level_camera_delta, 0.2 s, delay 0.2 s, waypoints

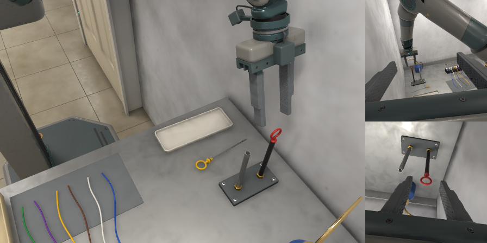R 196 498 450, 18 93 -33, 87 0 49, 58. L -116 205 969, 28 9 -96, -96 -4 -28, 128. Camera 727, 1 76 65, 100 -1 0

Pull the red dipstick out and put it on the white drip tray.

R509535487500500500482 L500500500500500500500
